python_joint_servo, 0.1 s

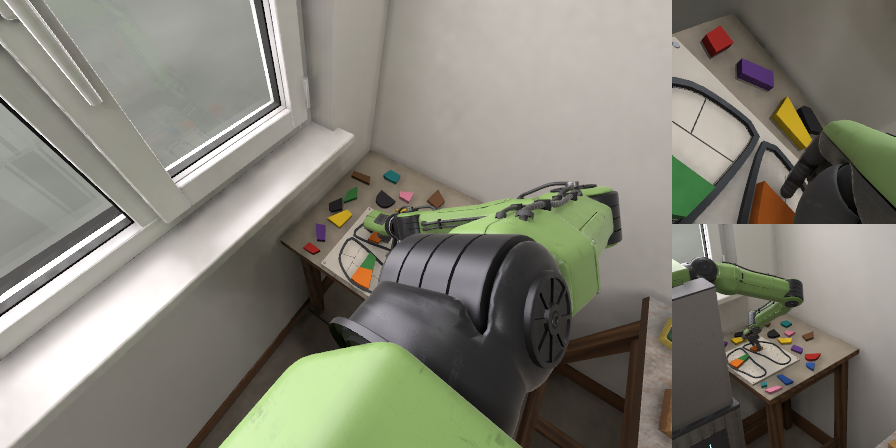R joints -46 63 105 -30 52, 293 -474 35, -1 -29 -96, 100 0 -1, 25, tips 15 19 124, 15 74 125, 7 43 73, -10 40 65. Torso joints 800. Base. Head -49 56. Camera 97 -54 744, 37 -43 -82, -75 -66 0
arm.servo_j([-0.796, 1.099, 1.833, -0.527, 0.909])
arm.gripper.move(0.025)
arm.move_thumb(0.015, 0.019, 0.124)
arm.move_index(0.015, 0.074, 0.125)
arm.move_middle(0.007, 0.043, 0.073)
arm.move_ring(-0.010, 0.040, 0.065)
torso.move(0.800)
base.move(0.000, 0.000, 0.000)
head.move(-0.851, 0.969)

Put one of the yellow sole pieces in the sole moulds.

arm.servo_j([-0.808, 1.120, 1.841, -0.529, 0.933])
arm.move_thumb(0.015, 0.020, 0.124)
arm.move_middle(0.007, 0.044, 0.074)
arm.move_ring(-0.010, 0.040, 0.066)
